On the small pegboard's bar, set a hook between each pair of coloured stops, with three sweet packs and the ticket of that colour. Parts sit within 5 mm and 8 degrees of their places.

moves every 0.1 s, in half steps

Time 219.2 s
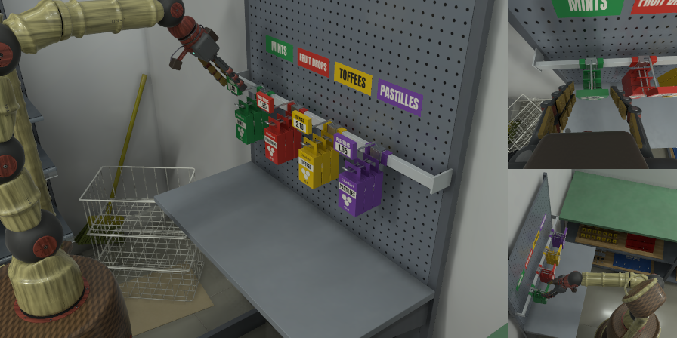C530 R481633600550580533556500417071e368577507

R472458481
R464454475
R453448469
R442442461
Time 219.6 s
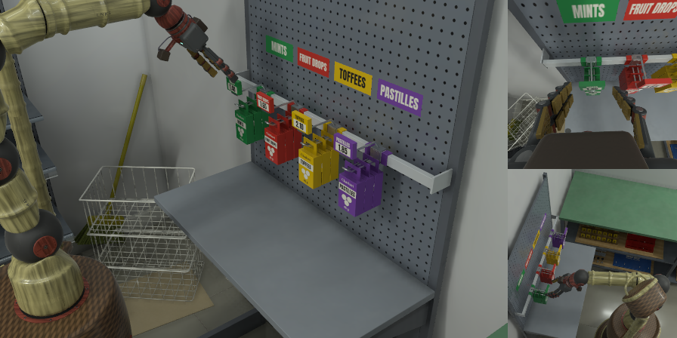C530 R474625596551579534556500417085e362576501

R429432454
R426434452
R434440455
R451454465
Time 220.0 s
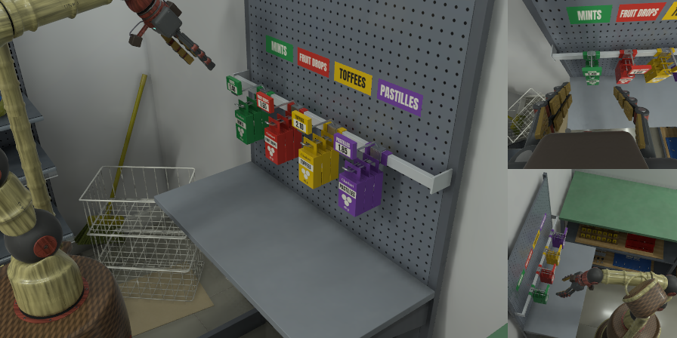C530 R460612587551579534556500417085e352578491

R465468476
R480482487
hold
hold
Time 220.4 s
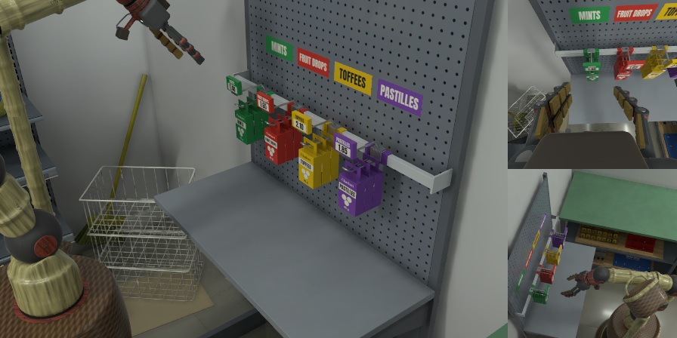C530 R456608584551579534556500417085e349578488

hold
hold
hold
hold
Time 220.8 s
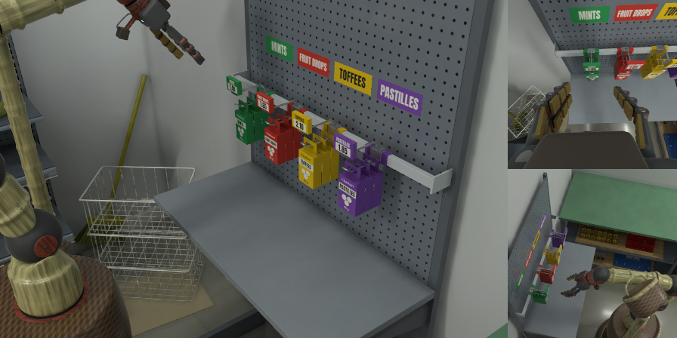C530 R456608584551580533556500417085e349578488

R497496498
hold
hold
hold
